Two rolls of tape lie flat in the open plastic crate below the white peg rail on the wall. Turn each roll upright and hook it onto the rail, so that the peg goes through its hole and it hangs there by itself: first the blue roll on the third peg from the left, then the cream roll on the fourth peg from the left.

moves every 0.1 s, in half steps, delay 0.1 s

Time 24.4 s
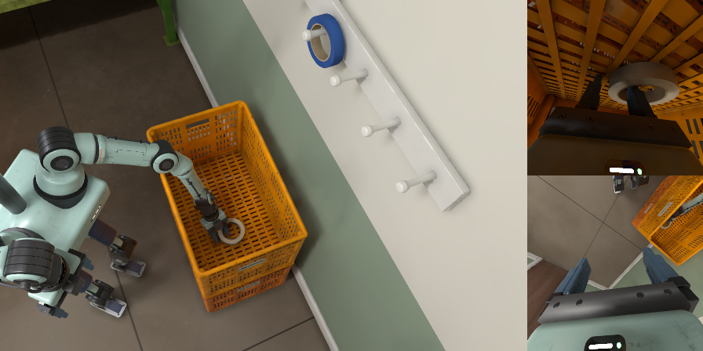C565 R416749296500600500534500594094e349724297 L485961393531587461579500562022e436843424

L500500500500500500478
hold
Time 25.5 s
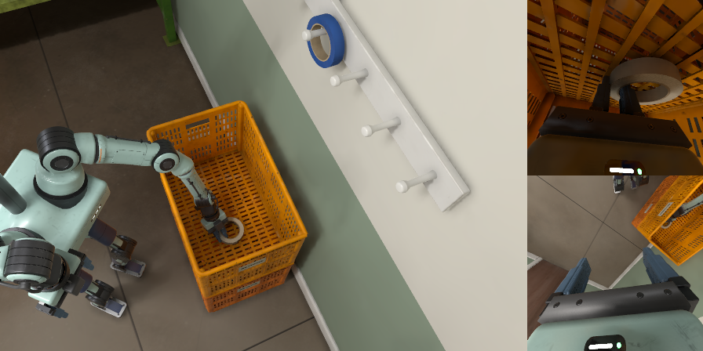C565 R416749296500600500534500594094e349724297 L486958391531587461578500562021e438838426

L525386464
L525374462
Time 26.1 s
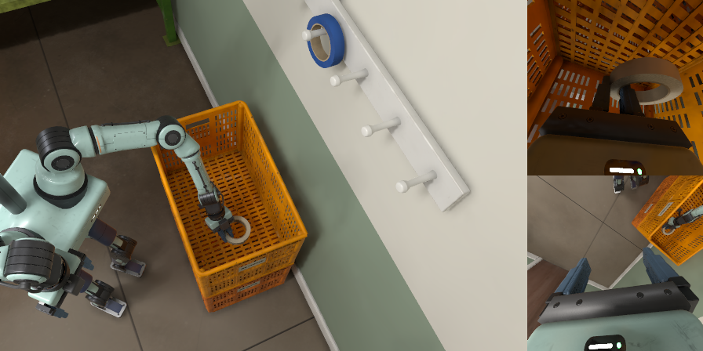C565 R416749296500600500534500594094e349724297 L492927382530587461579500561021e444811434

L520366471503512488500e501396512
L522364470503512484500e492408521
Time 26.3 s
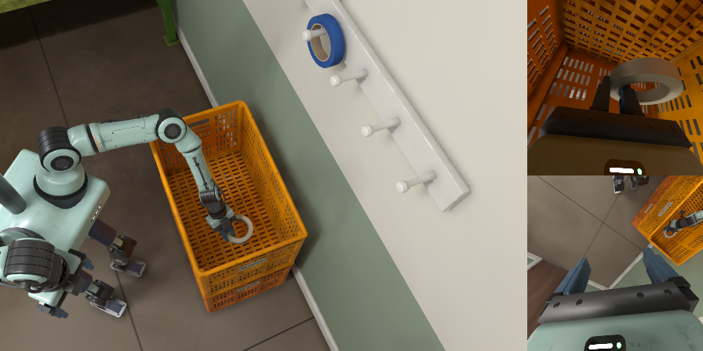C565 R416749296500600500534500594094e349724297 L494915379531586461581498559021e445802434

L522364472504512478500e481426539
L524362472504510472500e474438546
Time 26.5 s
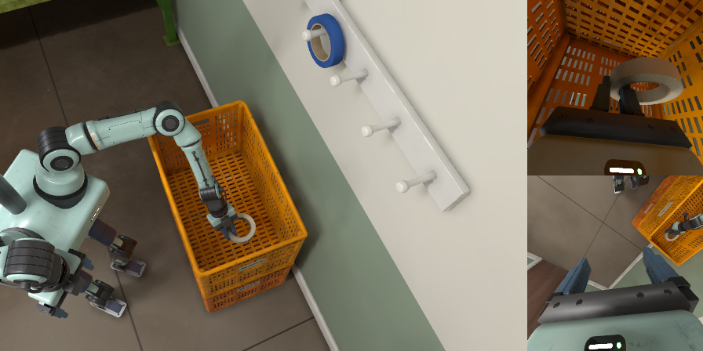C565 R416749296500600500534500594094e349724297 L496904377534585460582493556021e444795437

L524362476502508468500
L524360476503506466500
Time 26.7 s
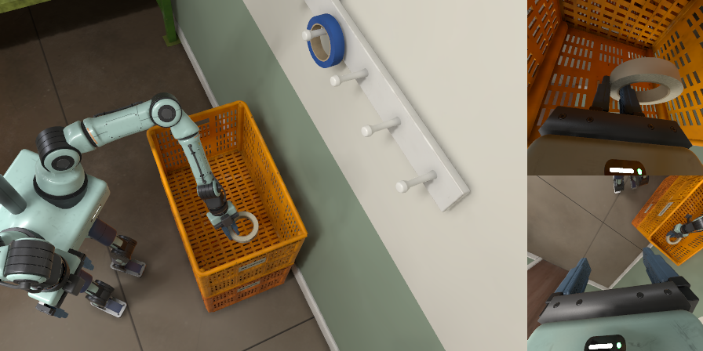C565 R416749296500600500534500594094e349724297 L498892374540583460583486553021e441790441

L526358478503506464500
L526358476503506464500
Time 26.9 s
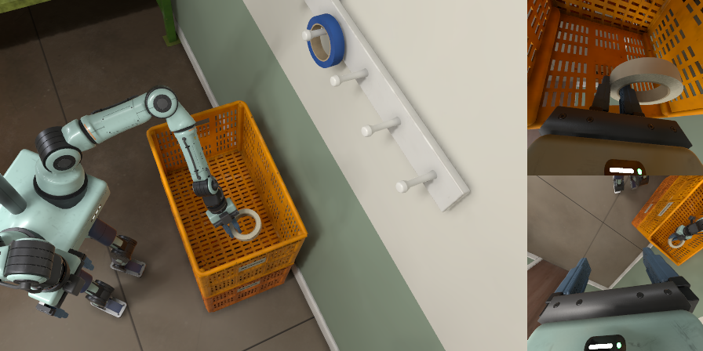C565 R416749296500600500534500594094e349724297 L500880373547579460582477552021e439786445

L526358478503506462500
L524358478505504462500
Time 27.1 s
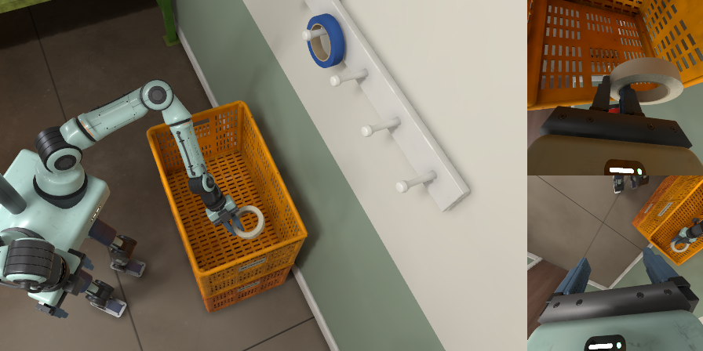C565 R416749296500600500534500594094e349724297 L502867370555574460580467550021e436781447

L522358480505504462500
L521358482507502464500
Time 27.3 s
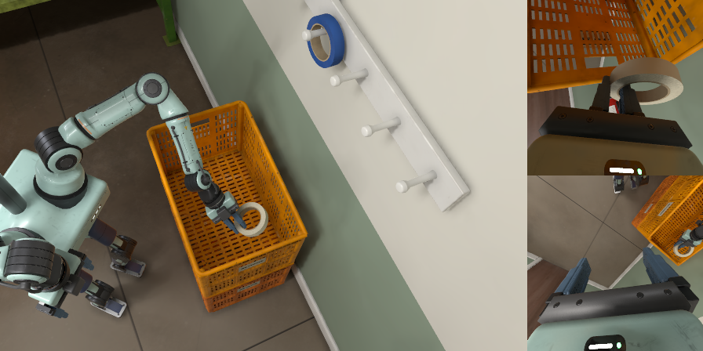C565 R416749296500600500534500594094e349724297 L504855369562568460577458548021e434776448

L521358482507502464500
L523356482509502465500e475428484
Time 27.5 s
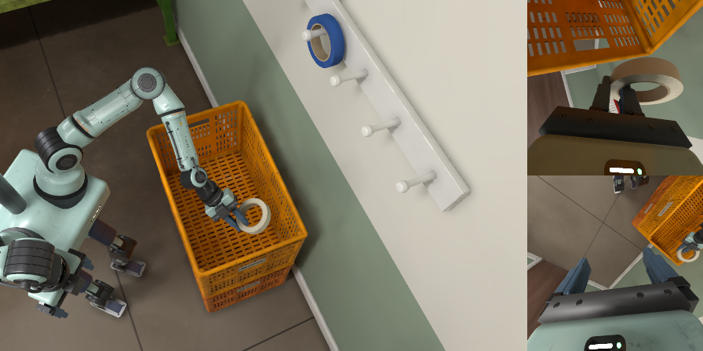C565 R416749296500600500534500594094e349724297 L506843367569561461572449547021e432770447

L523358484509502465500e471428482
L523356484509500465500e469430480
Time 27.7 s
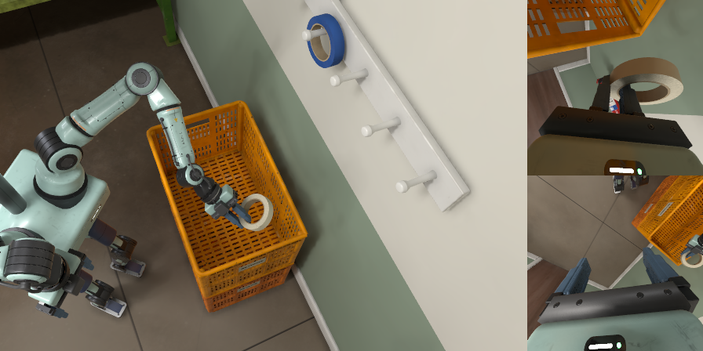C565 R416749296500600500534500594094e349724297 L508831366575555462567441545021e430764446

L521356486507498464500e469436480
L521354486505496466500
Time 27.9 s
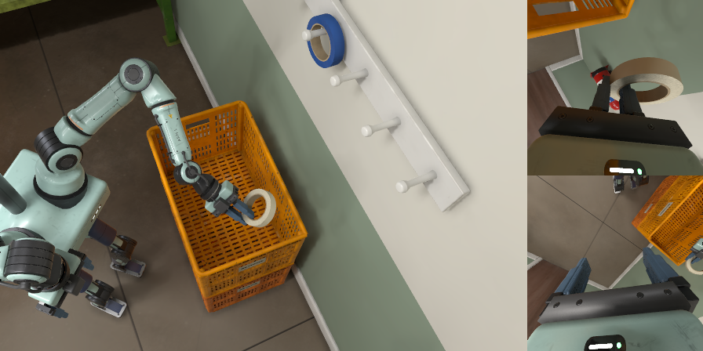C565 R416749296500600500534500594094e349724297 L510815364581546464558431543021e427758444

L521354488502494468500
L521356488498492470500
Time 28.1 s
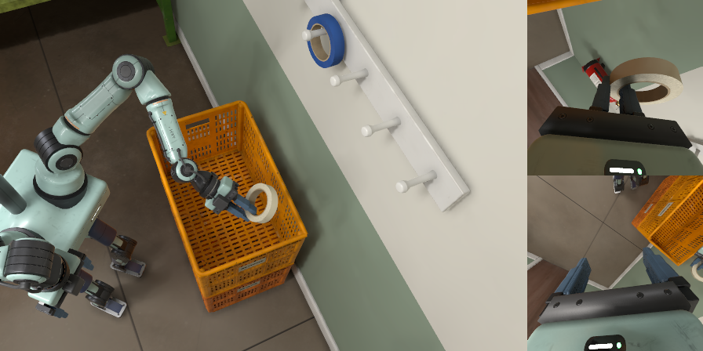C565 R416749296500600500534500594094e349724297 L512803363586538465551425543021e424753442

L521356490496490470500
L521354492494490471500
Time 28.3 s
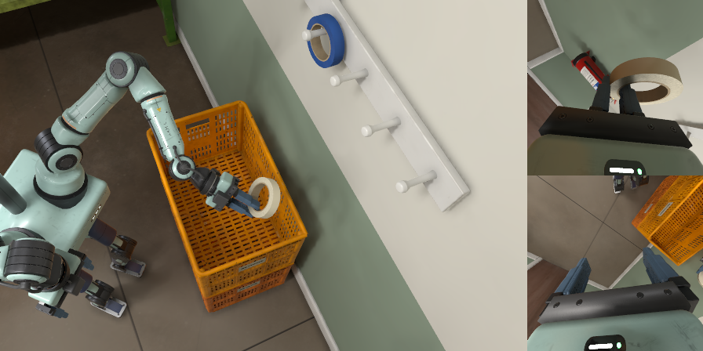C565 R416749296500600500534500594094e349724297 L513793362589532467545423545021e422749440

L521354494494490471500
L520354496492490471500
